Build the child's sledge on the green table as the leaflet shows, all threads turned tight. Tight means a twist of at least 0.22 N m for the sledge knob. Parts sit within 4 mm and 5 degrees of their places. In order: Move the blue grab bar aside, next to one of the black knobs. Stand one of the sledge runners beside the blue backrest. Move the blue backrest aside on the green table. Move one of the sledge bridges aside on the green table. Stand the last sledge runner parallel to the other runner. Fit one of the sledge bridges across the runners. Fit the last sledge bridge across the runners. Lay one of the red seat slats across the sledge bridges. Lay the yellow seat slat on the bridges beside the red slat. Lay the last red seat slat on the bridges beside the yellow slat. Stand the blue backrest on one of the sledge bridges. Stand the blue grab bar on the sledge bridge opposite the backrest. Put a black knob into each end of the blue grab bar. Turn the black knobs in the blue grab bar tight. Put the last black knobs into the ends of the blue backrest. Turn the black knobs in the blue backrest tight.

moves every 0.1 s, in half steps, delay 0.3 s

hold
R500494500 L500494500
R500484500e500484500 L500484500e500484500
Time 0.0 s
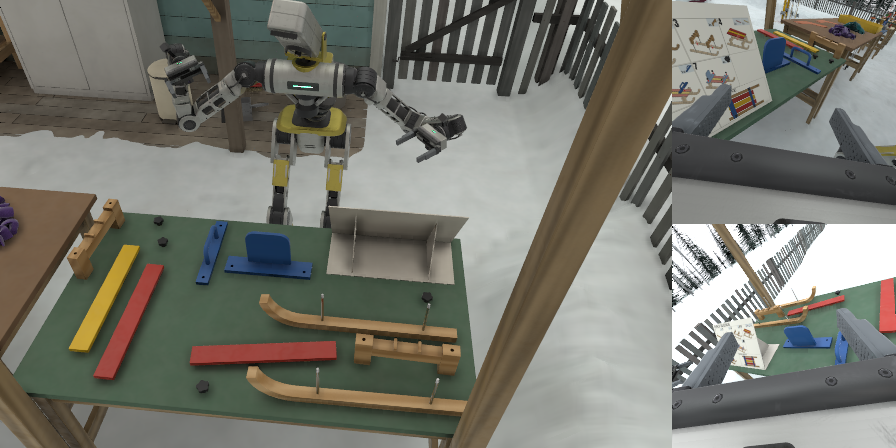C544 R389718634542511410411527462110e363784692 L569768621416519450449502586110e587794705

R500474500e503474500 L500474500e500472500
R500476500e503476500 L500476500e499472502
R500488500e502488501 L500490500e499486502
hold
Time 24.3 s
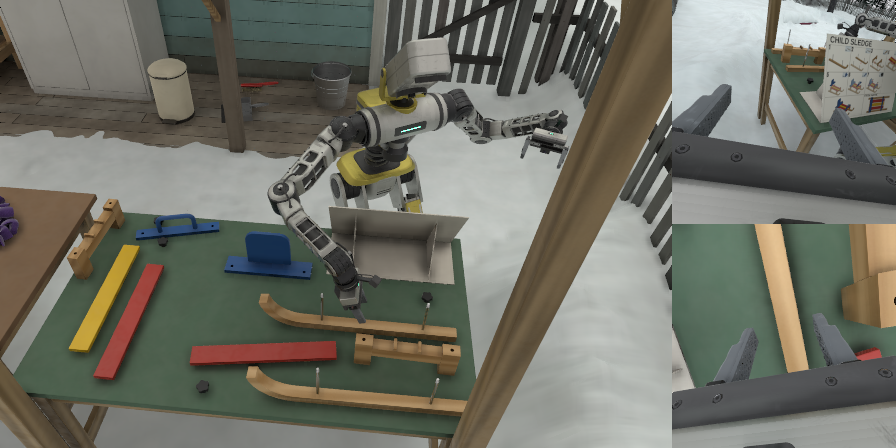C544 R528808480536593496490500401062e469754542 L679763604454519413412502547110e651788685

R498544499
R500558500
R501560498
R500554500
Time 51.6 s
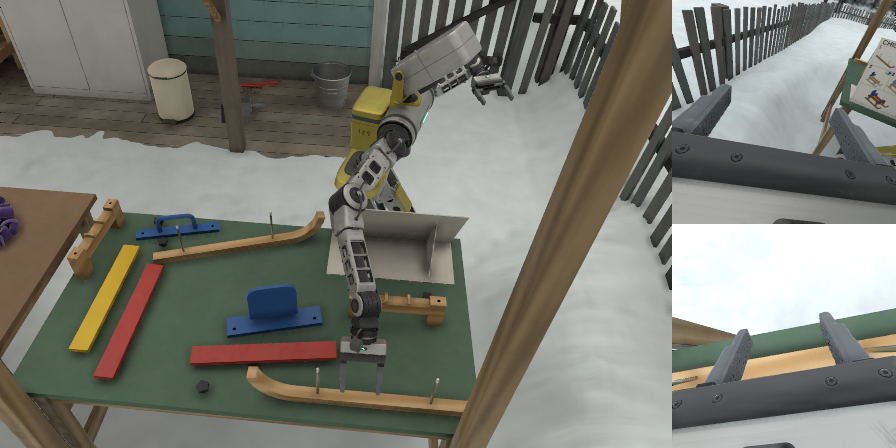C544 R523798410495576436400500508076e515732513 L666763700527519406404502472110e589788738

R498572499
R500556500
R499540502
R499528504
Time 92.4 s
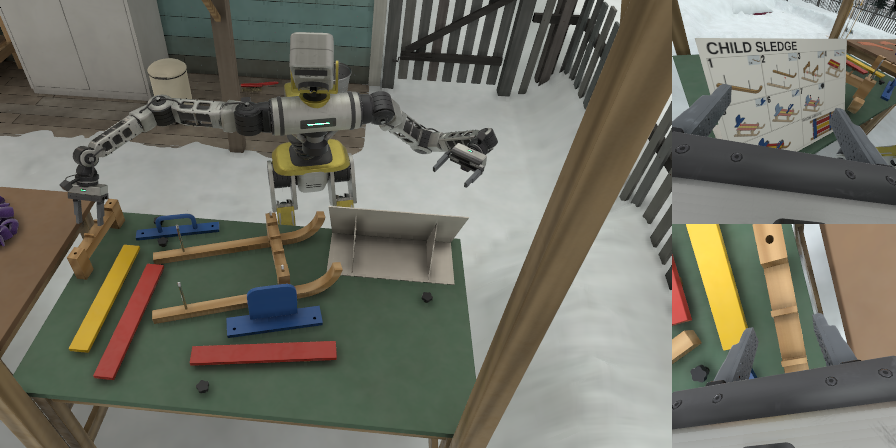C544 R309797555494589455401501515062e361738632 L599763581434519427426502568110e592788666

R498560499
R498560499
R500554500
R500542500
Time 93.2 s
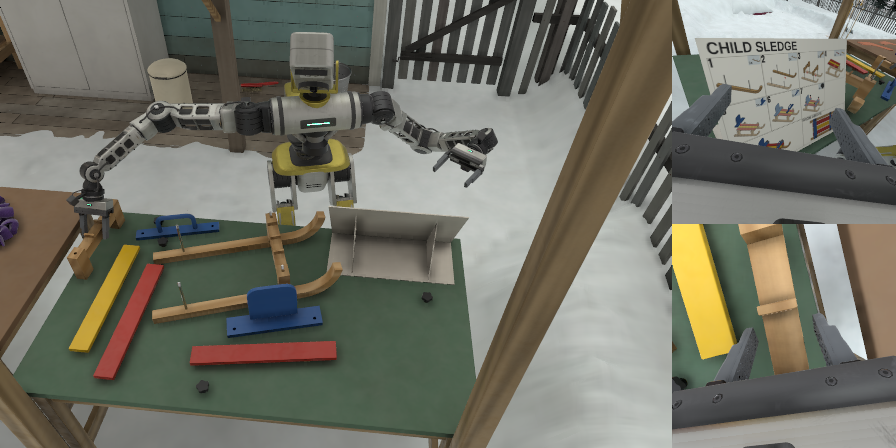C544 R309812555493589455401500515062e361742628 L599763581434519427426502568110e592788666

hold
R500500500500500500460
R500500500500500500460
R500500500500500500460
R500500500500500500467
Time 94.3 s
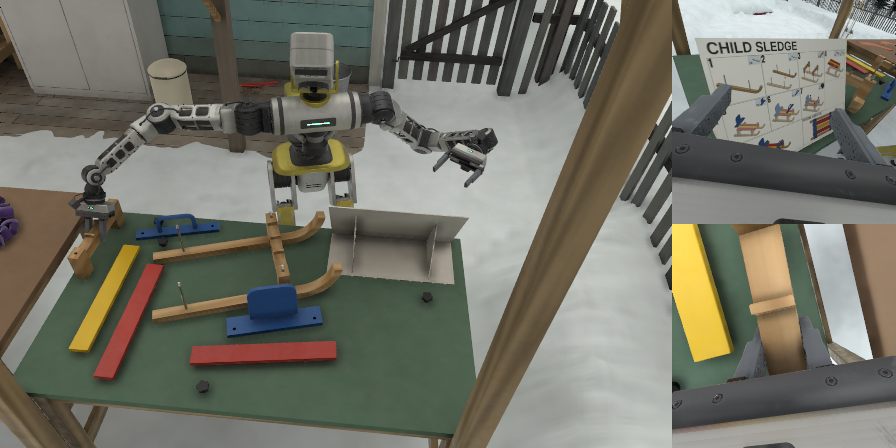C544 R308816555493589455401500515034e361743627 L599763581434519427426502568110e592788666

R524458488500496500500
R545446479500494500500
R568440468500490500500e505482531
R585442463498488499500
R591446458498488499500
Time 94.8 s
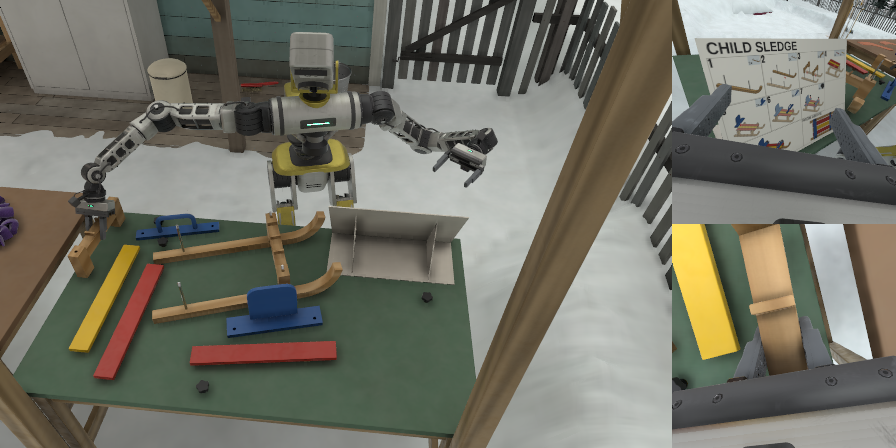C544 R310813555493589455401500515034e361741629 L599763581434519427426502568110e592788666

R594450457500488500500
R595450456500486500500
R594450457498486499500e499494494
R592450456498486499500e498500486
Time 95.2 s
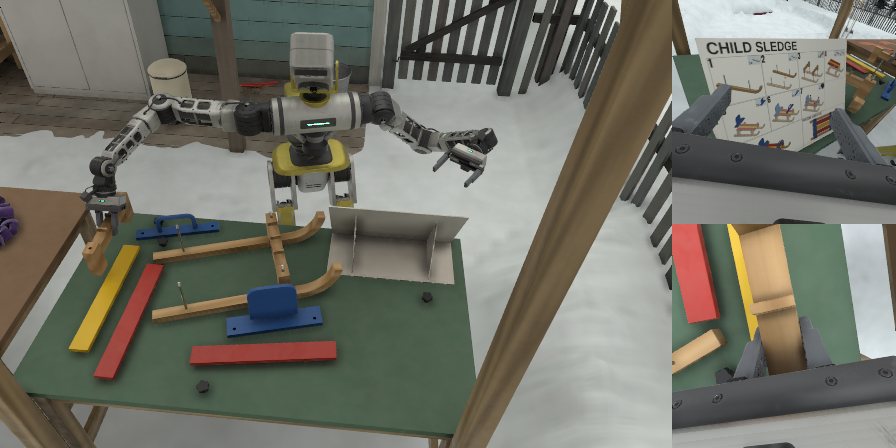C544 R325802548497589455400500508034e362737634 L599763581434519427426502568110e592788666

R592448456498486499500e497502478
R594450457500486500500
R593450459500488500500
R593450459498488499500
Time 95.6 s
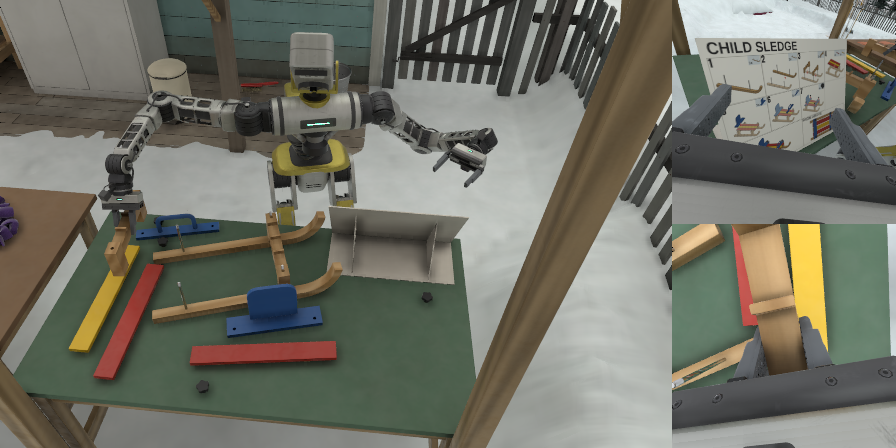C544 R347790537501589454400500497034e362735632 L599763581434519427426502568110e592788666

R594452457498486499500
R595460456500486500500
R594468457500486500500
R579478464498488499500
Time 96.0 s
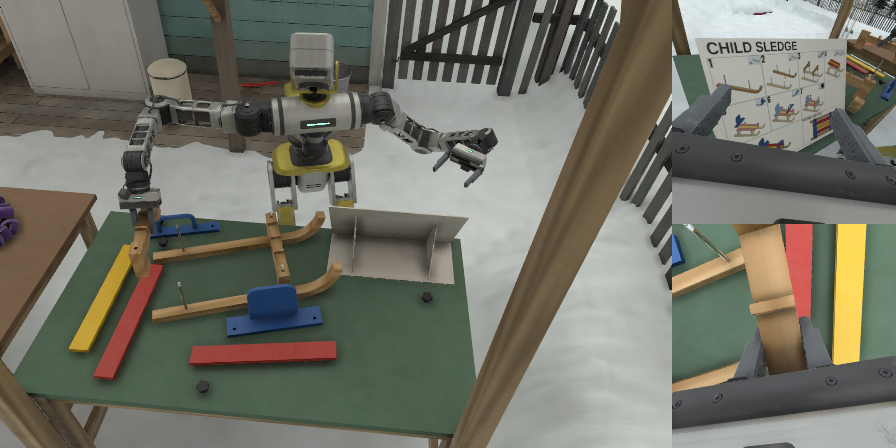C544 R364781529505589455401500489034e361734625 L599763581434519427426502568110e592788666

R559486474498492499500
R532494487
hold
hold
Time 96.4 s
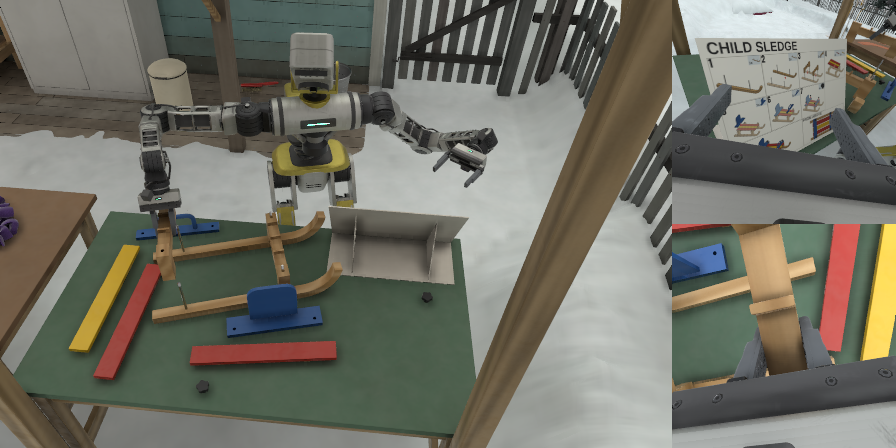C544 R385773519510589456402500478034e361735613 L599763581434519427426502568110e592788666

hold
R498510499
R498522499
R500524500
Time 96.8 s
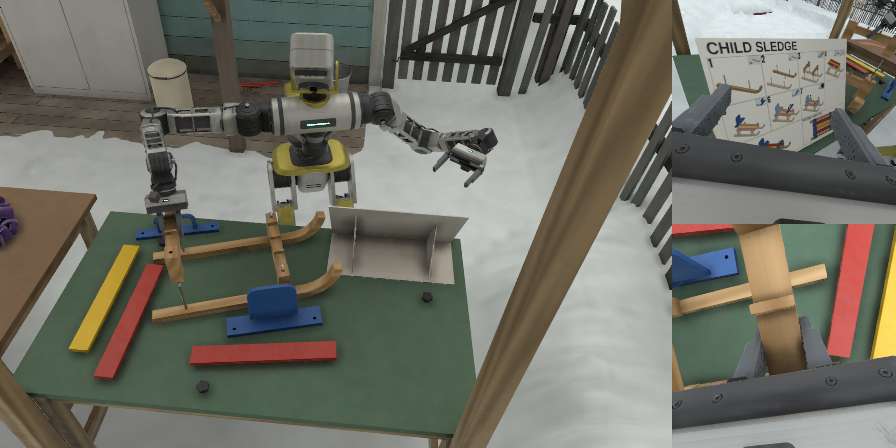C544 R389773517511589455403501477034e361735610 L599763581434519427426502568110e592788666

R500520500
R500516500
R500514500
R502508501
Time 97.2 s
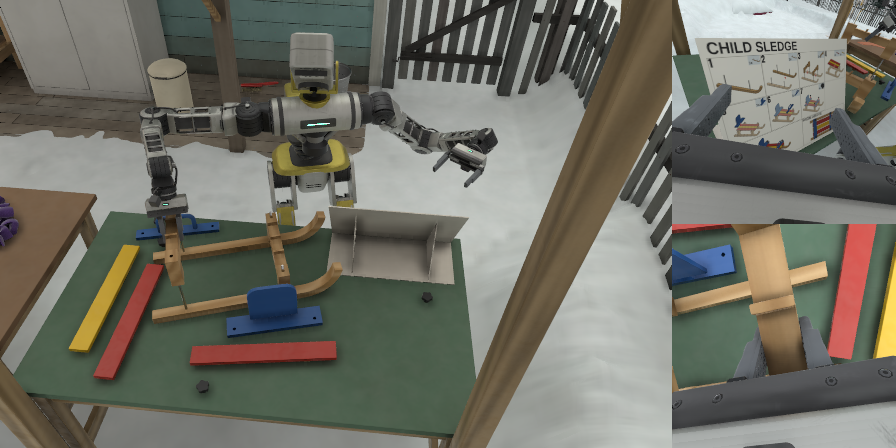C544 R389776517511589456403501477034e361735610 L599763581434519427426502568110e592788666

R502504501
hold
hold
hold
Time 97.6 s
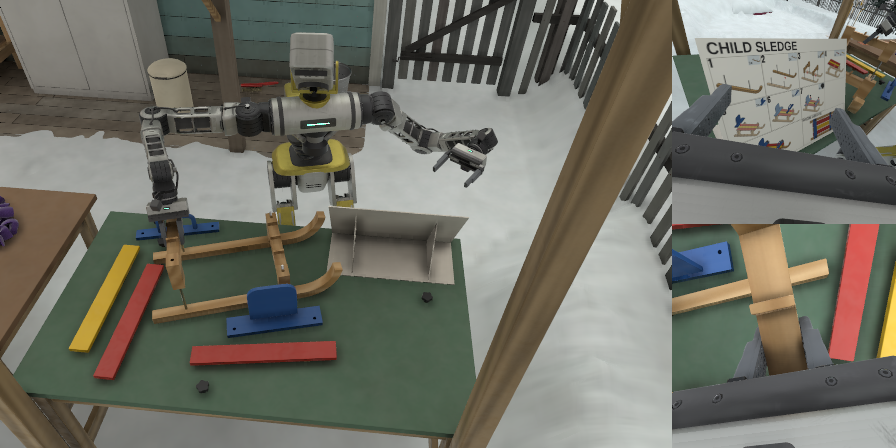C544 R389780517511589456403501477034e361735610 L599763581434519427426502568110e592788666

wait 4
R502518501
R502540501
R500562500
R500572500
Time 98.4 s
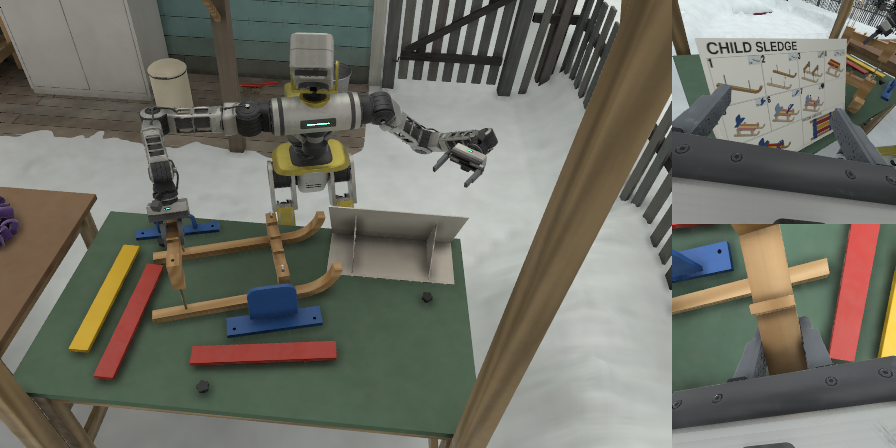C544 R389781517511589455403501477034e361735610 L599763581434519427426502568110e592788666

R502580501
R502578501
R500566503
R500550503
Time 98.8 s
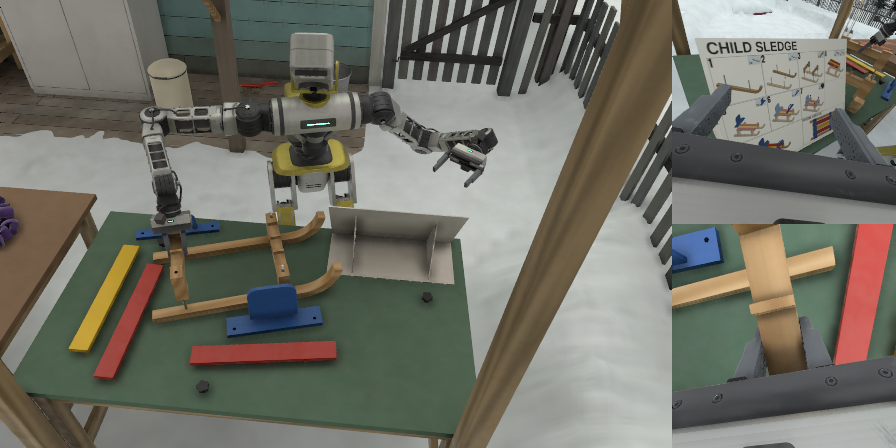C544 R389795517511589455403500477034e361735610 L599763581434519427426502568110e592788666

R500532500
R500520500502500501512
hold
hold
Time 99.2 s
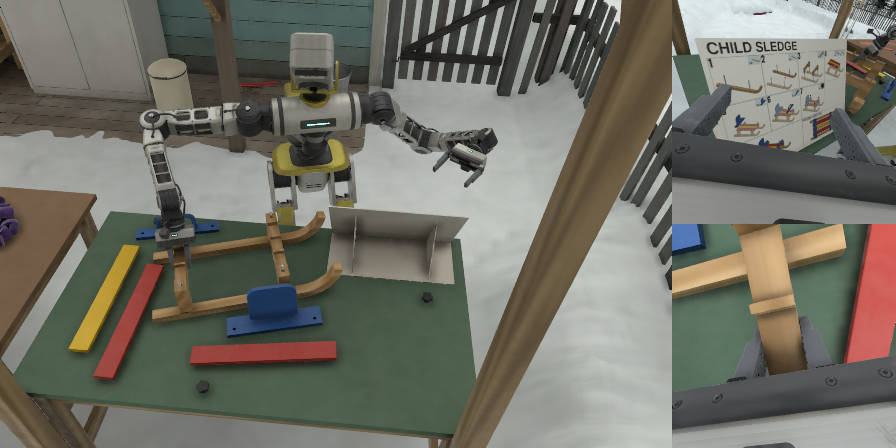C544 R389808517511589455403500477034e362736607 L599763581434519427426502568110e592788666

hold
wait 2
R500488500
R500472500
R500450500
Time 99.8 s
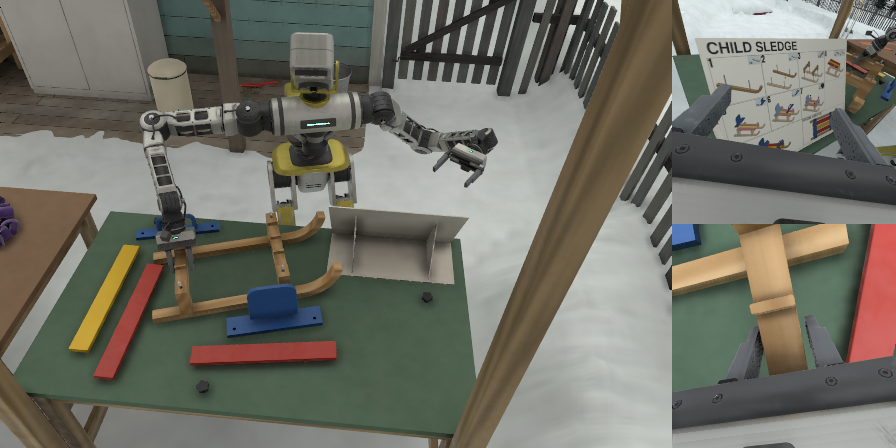C544 R389810517511589456403500477046e362737606 L599763581434519427426502568110e592788666

R497436498500500500534
R487434480498504499500
R473446460496508499500
R456468435493512500500
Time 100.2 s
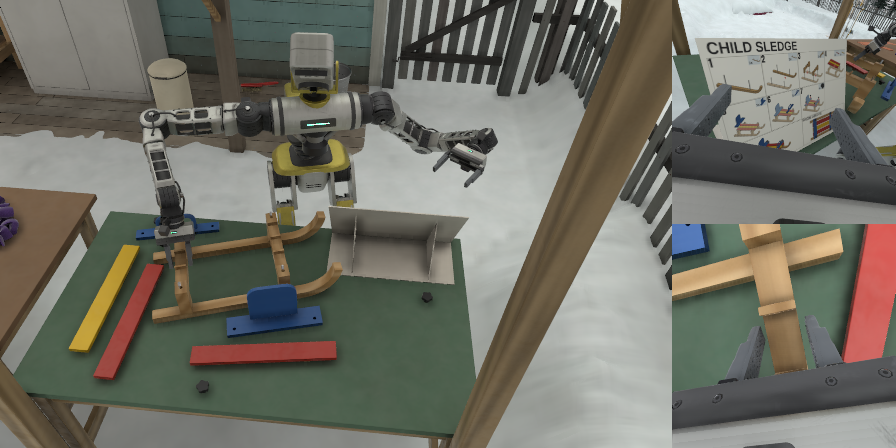C544 R389802517511589456403500477046e362736607 L599763581434519427426502568110e592788666

R442488420492516501500
R437500411490518500500
R435506410490518500500e518512439
R435510410489518502500e522510437
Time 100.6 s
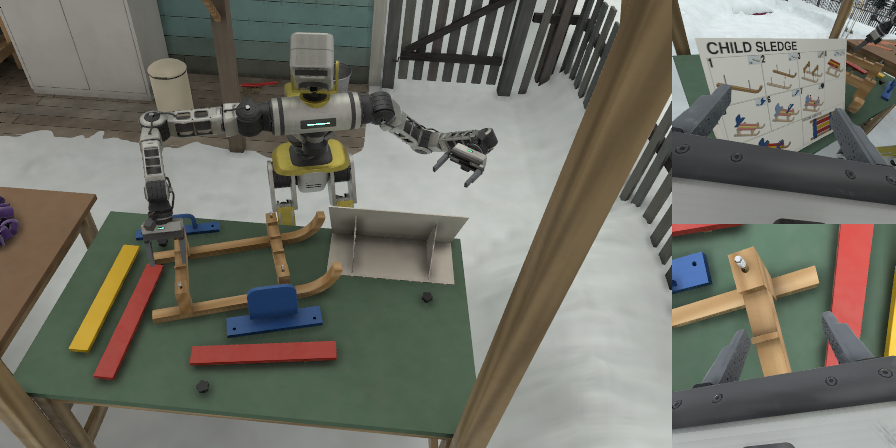C544 R384793509509588453402500482080e362736605 L599763581434519427426502568110e592788666

R435510410487518500500e529510434
R435510410487518500500
R437510414488518499500
R448510429490516500500
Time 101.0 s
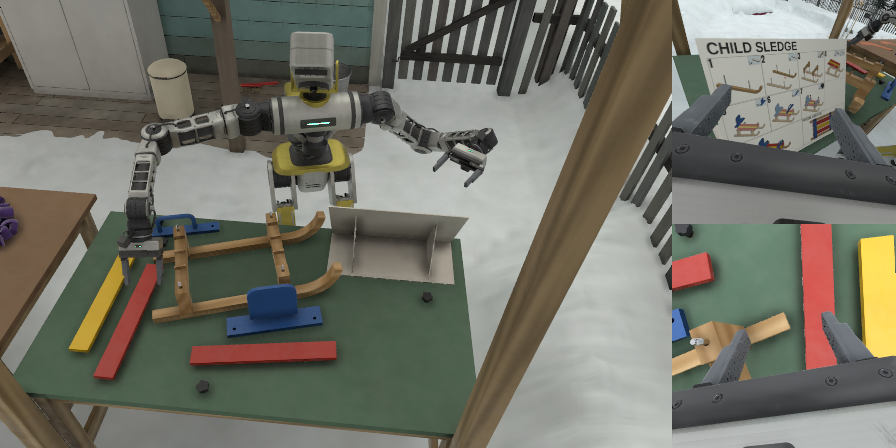C544 R369794488501584445400499496080e366739592 L599763581434519427426502568110e592788666

R461508449492512501500
R479504472
hold
hold
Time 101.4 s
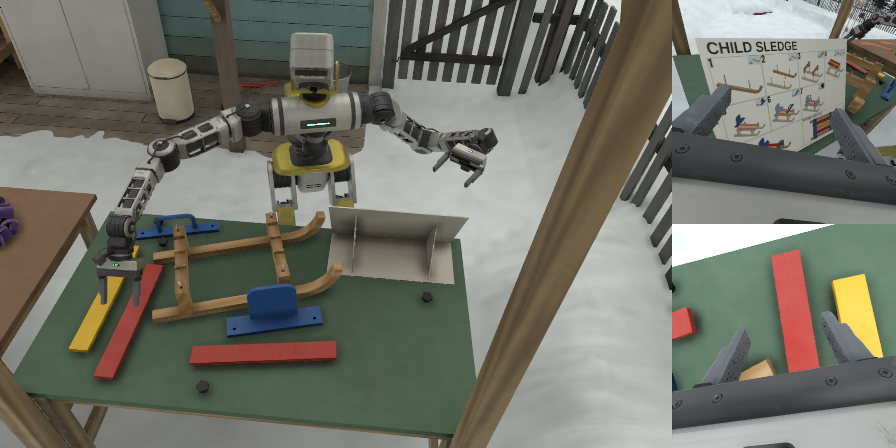C544 R357796472495580440400500508080e375743576 L599763581434519427426502568110e592788666

hold
hold
hold
R500502500
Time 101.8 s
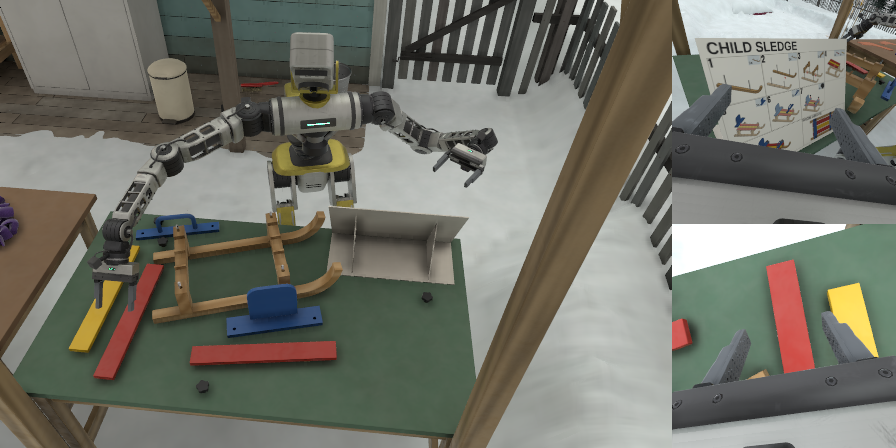C544 R355796470494579439400500509080e378744572 L599763581434519427426502568110e592788666

hold
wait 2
R501520516506500499500
R502542534511500498500
R502564548517500497500
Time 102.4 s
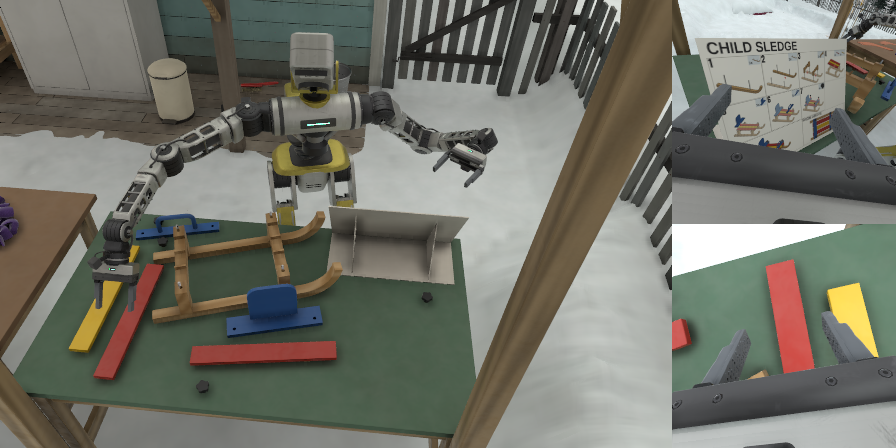C544 R355796470494579439400500510080e378744572 L599763581434519427426502568110e592788666

R504574555518500499500
R504574548516500499500
R502566534511500498500
R503556517
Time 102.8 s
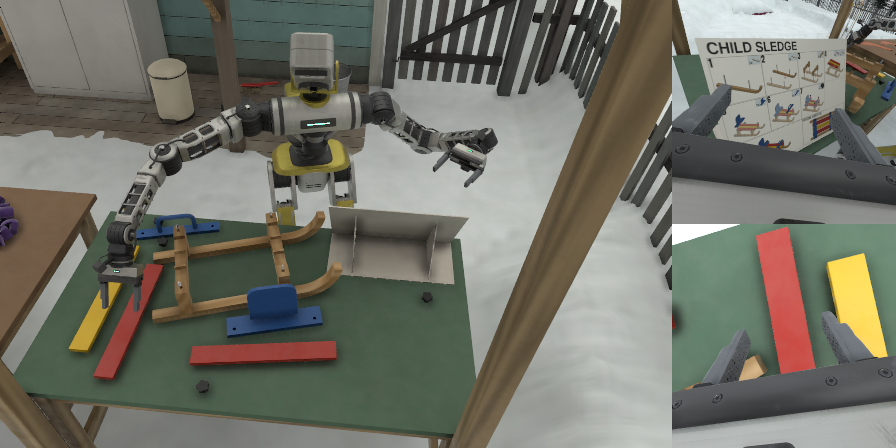C544 R355804476495583444400500510080e376745575 L599763581434519427426502568110e592788666

R501546506
R500530500
R501520498
R500510500
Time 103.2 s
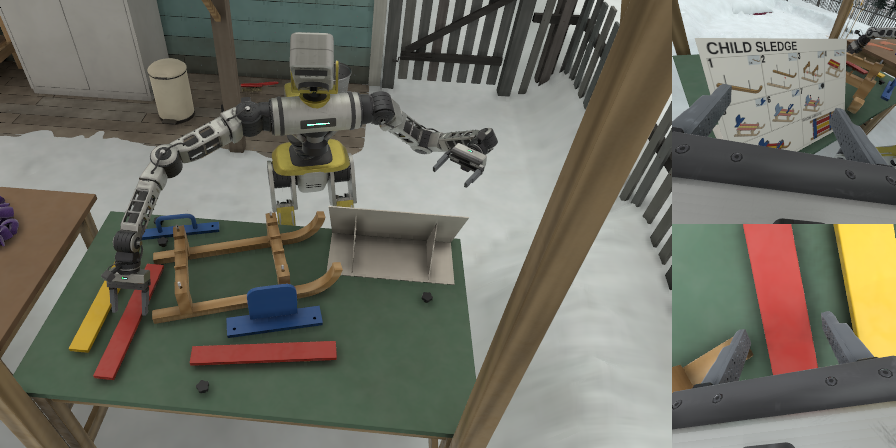C544 R356820483496587451400500510080e375749577 L599763581434519427426502568110e592788666

hold
hold
R500500500500500500460
R500500500500500500460
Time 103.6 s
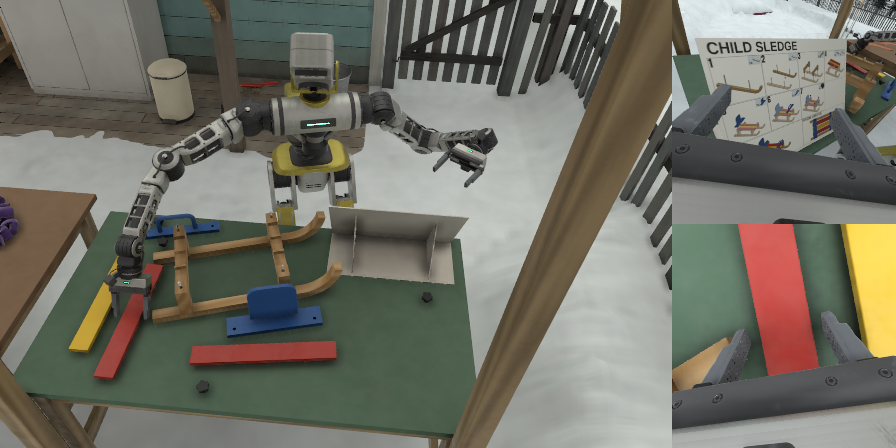C544 R356823483496587451400500510080e377751576 L599763581434519427426502568110e592788666

R500500500500500500460
R500500500500500500490
R500500500500500500490
R500500500500500500490
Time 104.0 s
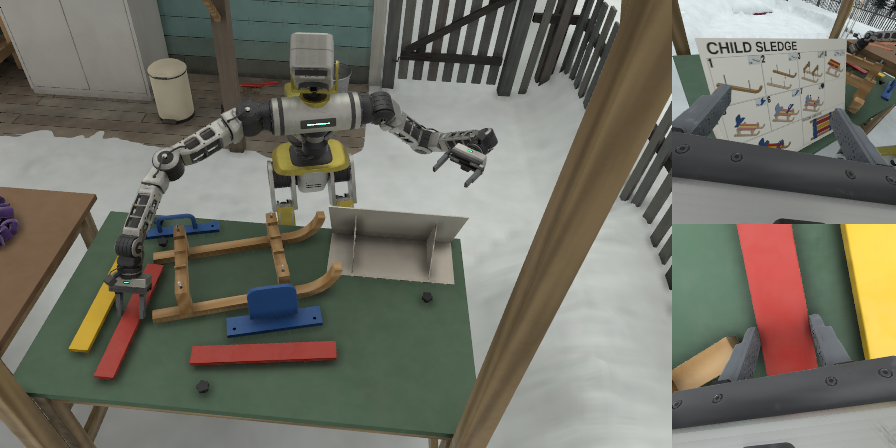C544 R356823483495587451400500510055e377751576 L599763581434519427426502568110e592788666

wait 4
R500488500
R500474500
R498446499
R500422500
R500402500
R503396502500502500500
